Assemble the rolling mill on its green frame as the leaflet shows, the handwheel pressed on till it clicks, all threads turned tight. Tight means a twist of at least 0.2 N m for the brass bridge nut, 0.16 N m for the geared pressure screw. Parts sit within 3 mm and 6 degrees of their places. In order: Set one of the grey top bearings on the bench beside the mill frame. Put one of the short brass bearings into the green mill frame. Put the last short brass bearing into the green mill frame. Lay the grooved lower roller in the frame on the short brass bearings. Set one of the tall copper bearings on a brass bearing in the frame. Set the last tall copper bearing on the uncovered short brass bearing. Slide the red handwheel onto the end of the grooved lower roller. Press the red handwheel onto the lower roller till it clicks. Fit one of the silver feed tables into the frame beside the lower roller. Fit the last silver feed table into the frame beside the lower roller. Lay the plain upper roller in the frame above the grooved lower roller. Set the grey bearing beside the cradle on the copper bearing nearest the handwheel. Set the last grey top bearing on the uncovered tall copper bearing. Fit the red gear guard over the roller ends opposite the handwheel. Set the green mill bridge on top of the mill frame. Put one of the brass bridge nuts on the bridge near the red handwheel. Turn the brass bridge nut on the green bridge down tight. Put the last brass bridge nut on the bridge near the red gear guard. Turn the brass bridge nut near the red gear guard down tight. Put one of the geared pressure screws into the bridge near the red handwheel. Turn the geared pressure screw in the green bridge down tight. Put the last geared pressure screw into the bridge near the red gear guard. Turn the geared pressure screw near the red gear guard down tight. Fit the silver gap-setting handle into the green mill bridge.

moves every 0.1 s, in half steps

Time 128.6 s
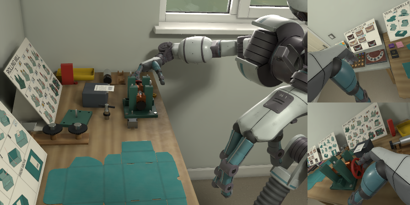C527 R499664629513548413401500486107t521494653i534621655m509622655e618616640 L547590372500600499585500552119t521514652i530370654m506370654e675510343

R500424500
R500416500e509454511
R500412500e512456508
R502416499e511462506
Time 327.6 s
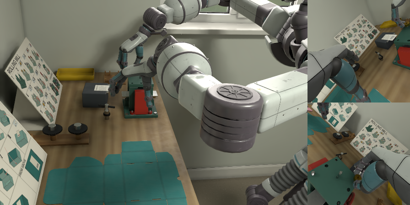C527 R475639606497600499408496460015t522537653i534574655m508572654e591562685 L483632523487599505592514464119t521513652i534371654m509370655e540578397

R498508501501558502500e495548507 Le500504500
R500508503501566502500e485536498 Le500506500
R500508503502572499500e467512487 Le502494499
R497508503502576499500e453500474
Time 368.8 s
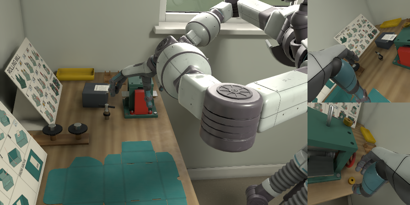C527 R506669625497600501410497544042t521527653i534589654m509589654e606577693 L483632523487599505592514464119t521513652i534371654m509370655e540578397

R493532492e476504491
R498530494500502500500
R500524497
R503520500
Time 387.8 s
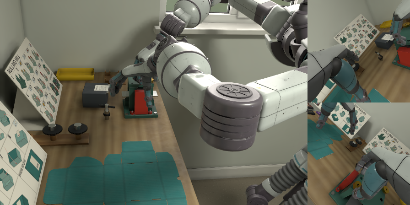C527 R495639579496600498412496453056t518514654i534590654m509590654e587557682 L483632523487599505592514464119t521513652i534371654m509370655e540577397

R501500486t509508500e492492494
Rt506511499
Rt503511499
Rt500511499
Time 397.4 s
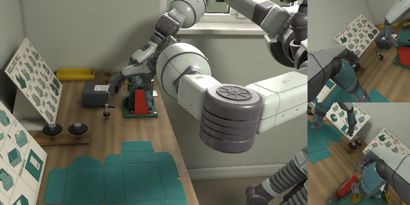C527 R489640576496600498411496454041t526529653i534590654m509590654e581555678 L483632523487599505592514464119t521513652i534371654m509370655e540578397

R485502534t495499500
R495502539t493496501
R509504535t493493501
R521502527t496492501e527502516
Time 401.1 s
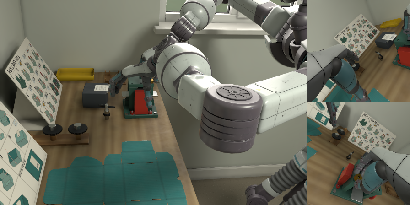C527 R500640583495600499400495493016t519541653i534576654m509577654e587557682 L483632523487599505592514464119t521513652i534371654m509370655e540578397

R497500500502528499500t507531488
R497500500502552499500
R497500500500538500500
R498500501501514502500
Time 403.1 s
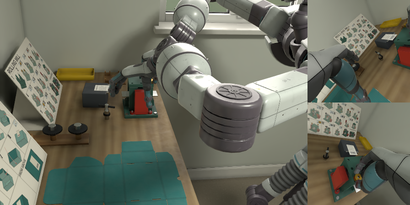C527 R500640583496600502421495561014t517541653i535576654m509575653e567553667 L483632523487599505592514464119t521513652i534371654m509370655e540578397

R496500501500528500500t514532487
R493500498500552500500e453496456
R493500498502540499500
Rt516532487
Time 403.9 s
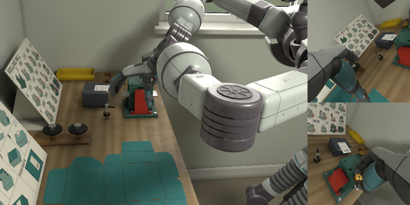C527 R499640583497600503438496578014t515541652i535575654m508576654e560553661 L483632523487599505592514464119t521513652i534371654m509370655e540578397

Rt500499500i500501500m501500500
R496498501m500501500
R497496500t501500500i500501500
Ri500501500m500501500
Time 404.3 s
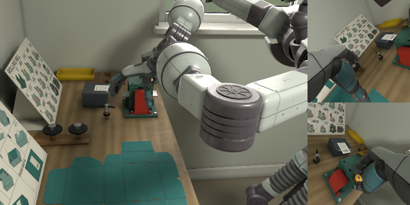C527 R499640583497600503439496579019t514537653i535577654m509577654e560553660 L483632523487599505592514464119t521513652i534371654m509370655e540578397

Rt502499500i500503500m500503500
Rt504494500i500507500m500508500
Rt507490500i499510501m500512500
Rt506492500i499507500m500507500
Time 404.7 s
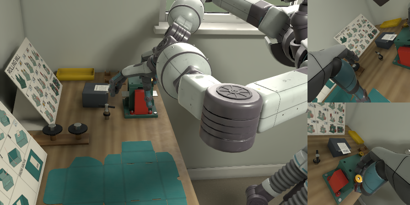C527 R499639583497600503439496579036t519530653i534585655m509587654e560553660 L483632523487599505592514464119t521513652i534371654m509370655e540578397

Rt503497500i499503500m500502500
Rm500498500 Lt500498501i500503501
R500490500 L489502499500498500500t500494501i500507501m500504500
R500472500 L470504497500496500500t500492501i500510501m500507500
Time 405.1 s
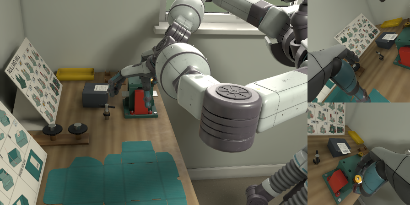C527 R499638583497600503439496579038t521529653i534587654m509587654e560552660 L481632523487599505593514465113t521508653i533377655m509373655e540578397

R500456503 L452508497500492500500t500491500i500510500m500510500
R501446504500498500500e521472508 L438510496499488498500t500490500i500510500m500510500e485500519
R502450527500488500500e542476530 L424512495500482497500t500490500i500510500m500510500e477498531
R503460558500478500500e573492561 L413512494500474497500t500489500i500510500m500510500e471502539
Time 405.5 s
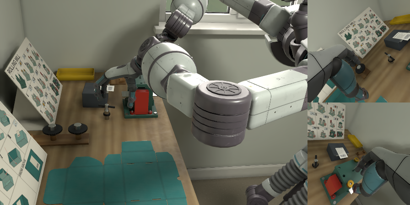C527 R499627587497600504434495575037t521529653i534587654m509586654e566547664 L467635521489599504596512476087t521495653i533390655m509386655e536578402

R507478584501466502500e601514585 L401516494497462497500t500489500i500510500m500511500e461506556
R508488594500454503500e623530594 L394514497497450497500t500489500i500510500m500511500e451504575
R507496587500448503500e631542592 L391516497499444496500t500490500i500511500m500511500e449504585
R505498575501446504500e628550579 L394518495499442496500t500491500i500511500m500511500e452506590
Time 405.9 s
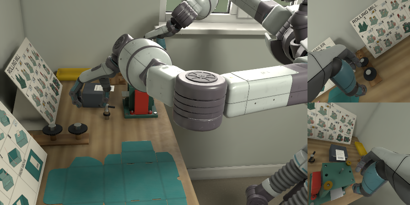C527 R501625606494600504413493548037t521529653i533587654m509586654e590553682 L444638520493600500599507513060t521482653i533404655m509400655e527579417

R506500564501444504500e625554566 L393520490499444498500t500491500i500505500m500511500e454510596
R505498557500444506500e620554555 L390522490499448498500t500498500i500504500m500506500e460512597
R505502557498444504500e613556544 L397526492499458498500t500498500m500504500e466516594
R505504560497444505500e605554535 L410528494500468500500e472518583
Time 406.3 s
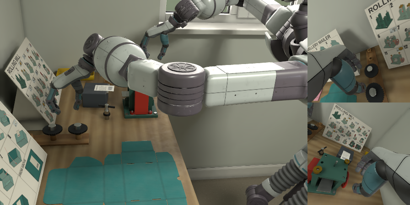C527 R501624618491600502401491508037t521529653i533587654m509586654e614564694 L421643518497600499588503547048t521477653i533410655m509409655e518582437

R505504560497446505500 L429532495498478501500t500491499i500505499m500505499e481518567
R505504560495448504500 L448534495498486501500t500499500i501500500m500501500e487520552
R504506563497450503500 L465530496500492503500t500499500i500499500e492516534
R505512570497454503500 L482532497500496503500t500502500m500498500
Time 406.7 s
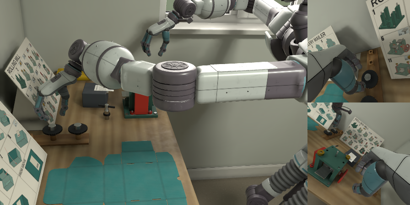C527 R503626632489599497405489470037t521529653i533587654m509586654e631573698 L411651517498600499583502555043t521474653i534410655m509410655e515586449

R504514571495458504500 L492524499500498503500
R504520568497466503500 L497514500
R503526561498474501500
R501532544498482501500 L500500500
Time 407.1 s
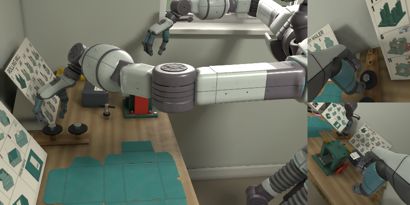C527 R503631645488599493416486448037t521529653i533587654m509586654e638577699 L410653517497600499583503556044t521474653i533410655m509410654e515588450

R500532524498488501500
R501520510
hold
hold
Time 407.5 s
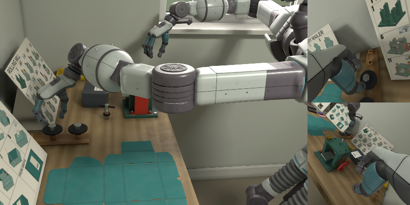C527 R503634647488599492418485445037t521529653i533587654m509586654e639579699 L410653517497600499583503556044t521474653i533410655m509410654e515588450

L495512507
L493526514
L493536514
L495536507498498501500
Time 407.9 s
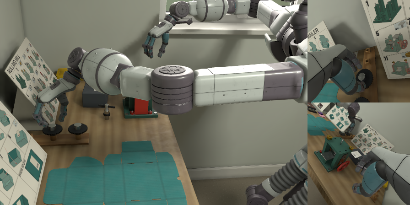C527 R504634648488599492418486445037t521529653i533587654m509586654e639578699 L409659520497600499583503556044t521474653i533410655m509409654e514591453

L498528501
L500520500500500500500
L502510499
hold
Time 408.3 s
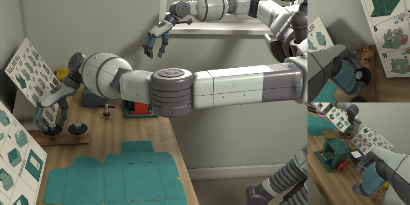C527 R504634647488599492418486445037t521529653i533587654m509586654e639578699 L409662520497600498583503556044t521474653i533410655m509409654e514593454

L500500500
Lt500498500i500502500m500502500
Lt500495500i500505500m500505500
Li500505500
Lt500496500i500505500m500505500
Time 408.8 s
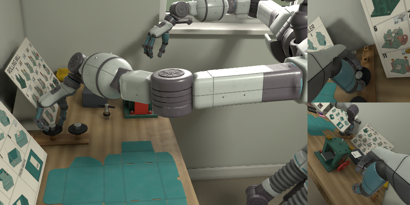C527 R504634647488599492418486445037t521529653i533587654m509586654e639578699 L409662520497600498583503556035t521470653i533415655m509414654e514593454

Lt500497500i500505500m500505500
Lt500497500i500505500m500505500
Lt500496500i500505500m500505500
Lt500496500i500505500m500505500
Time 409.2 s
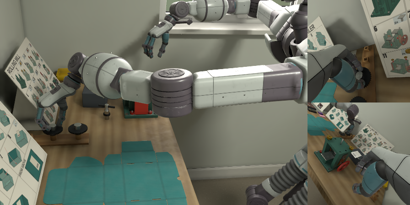C527 R504634647488599492418486445037t521529653i533587654m509586654e639578699 L409662520497600498583503556025t522466653i533421655m509420655e514593454

Lt500496500i500505500m500505500
Lt500496500i500501500m500502500
Lt500496499i500503499m500503499
Lt501484495i499509497m500508496
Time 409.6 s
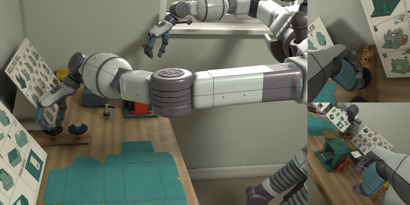C527 R504634647488599492418486445037t521529653i533587654m509586654e639578699 L409662520497600498583503556020t522463653i534423655m509423655e514593454

Lt502473491i498515495m499514494
Lt503470489i497516494m499515493
Lt503470489i497517494m499516493
hold
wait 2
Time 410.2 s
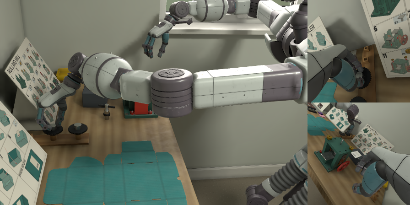C527 R504634647488599492418486445037t521529653i533587654m509586654e639578699 L409662520497600498583503556017t522462653i534424654m509424654e514593454

L500482500e499484498
L501464502
L505444506
L513438515500502500500
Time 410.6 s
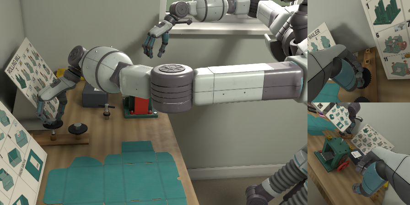C527 R503634647488599492418486445037t521529653i533587654m509586654e639579699 L410654521497600498583503556017t522462653i534425654m509424654e514590454

L532438536500506500500
L550450557500508500500e498470501
L563454572502510499500e497470508
L570456582502512499500e498474510
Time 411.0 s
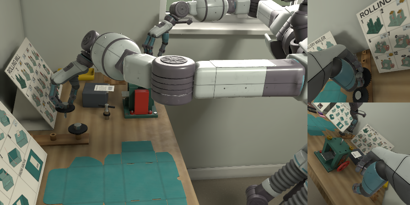C527 R503634647488599492418486445037t521529653i533587654m509586654e639578699 L421643533497600499586503550017t522462653i534425654m509424654e514583453

L577460587500516497500e498480515
L579462590500520497500e499480514
R500498500 L579462590503524497500e497480518
L579466590502528496500e497484518
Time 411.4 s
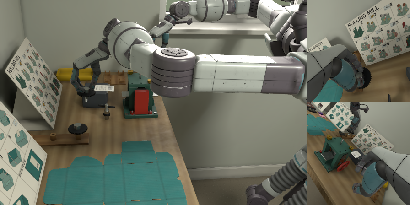C527 R503634648488599492418486445037t521529653i533587654m509586654e639578699 L438636553497600500593502536017t522462653i534425654m509424654e514579456

L579462590502530496500e497482521
L580464592503532497500e497482524
L578462592503530497500e498482528
L578464589502530496500e498484537
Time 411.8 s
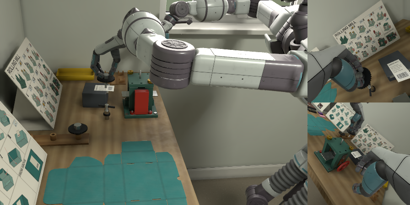C527 R503634647488599492418486445037t521529653i533587654m509586654e639579699 L456628572499600502599501513017t522462653i534425654m509424654e513575462

L579464590503528497500e497482542
L579466590503524497500e498482549
L578470589500518497500e499486557
L574472584502514499500e500486561
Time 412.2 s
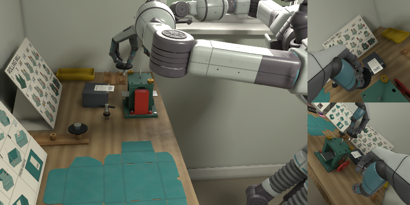C527 R503634647488599492418486445037t521529653i533587654m509586654e639578699 L473621592501600502600500497017t522462653i534425654m509424654e513572472

L566484575502512499500e502490557
L555490566502508499500e504490553
L546504553502506499500
L536518538
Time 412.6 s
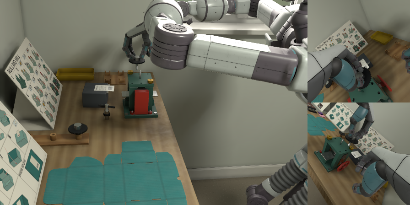C527 R504634648488599492418486445037t521529653i533587654m509586654e639578699 L485621605501600503600499491017t522462653i534425654m509424654e513570484

L520524523500502500500
L507524508500502500500
L500516500
hold
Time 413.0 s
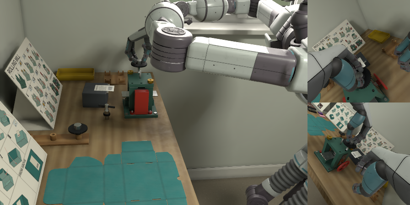C527 R503634648488599492418486445037t521529653i533587654m509586654e639578699 L486625607501600503599499490017t522462653i534425654m509424654e513573487

hold
hold
hold
hold
L501500502500500497500
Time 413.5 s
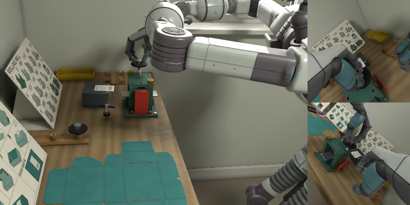C527 R503634648488599492418486445037t521529653i533587654m509586654e639578699 L486625607502600503599499490017t522462653i534425654m509424654e513573486

L503504500499500496500
L503506500497504497500
L501504502499510498500
L500502500500518500500
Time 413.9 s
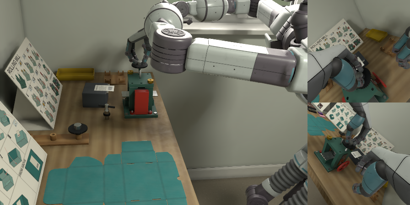C527 R503634648488599492418486445037t521529653i533587654m509586654e639578699 L487627607504600501599496484017t522462653i534425654m509424654e513574486

L500502500500524500500
L499504498500530500500e497502476
L500504500500534500500
L500506500500538500500
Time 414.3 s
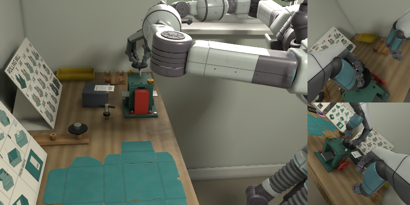C527 R504634647488599492418486445037t521529653i533587654m509586654e639578699 L487627607503600500592497462017t522462653i534425654m509424654e513575482

L500508500500540500500
L500508500502542499500
L500508500502540499500e499512474
L500510500500524500500
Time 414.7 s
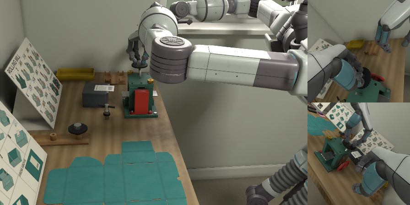C527 R504634647488599492418486445037t521529653i533587654m509586654e639578699 L487627607503600499577497437017t522462653i534425654m509424654e512577476

hold
hold
hold
L499502498500480497500
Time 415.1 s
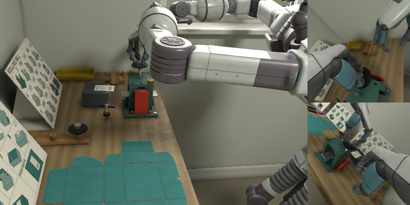C527 R504634647488599492418486445037t521529653i533587654m509586654e639578699 L487627607503600499578497437017t522462653i534425654m509424654e512577475

L500496497500460497500
L500492500500450500500t504469488
L501490502498446501500e503476540
L502492499498444501500e504476544
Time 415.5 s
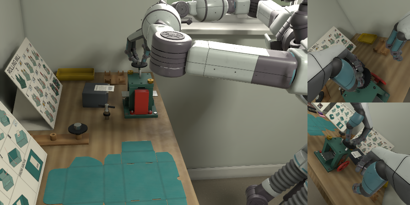C527 R503634648488599492418486445037t521529653i533587654m509586654e639578699 L487626607504600501595496471017t522461653i534425654m509424654e513575481

L502494499498448501500e504486544
L500494500500468500500
hold
L500498500498498501500
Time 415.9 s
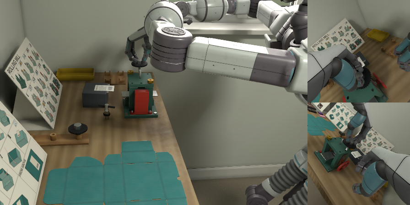C527 R503634648488599492418486445037t521529653i533587654m509586654e639579699 L487625607504600502599496489017t522461653i534425654m509424654e513573487

hold
L502498499
L502500499498500501500
L502504499497500503500
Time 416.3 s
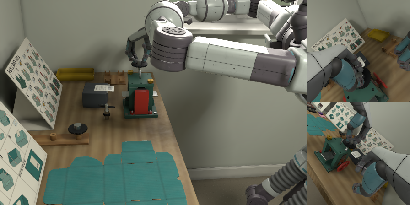C527 R503634648488599492418486445037t521529653i533587654m509586654e639579699 L487626607503600501599497490017t522461653i534425654m509424654e513573487

L502506499497504503500
L501504502498510501500
L500504500500516500500
L500504500502524499500e499500477
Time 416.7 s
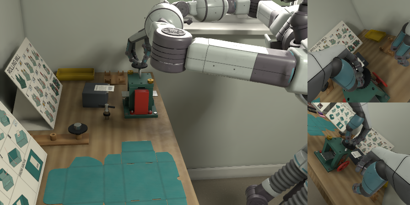C527 R503634648488599492418486445037t521529653i533587654m509586654e639579699 L487627607502600500598498480017t522461653i534425654m509424654e513574486

L499502498502530499500
L500502500500534500500
L502504499499538498500
L500500500500540500500
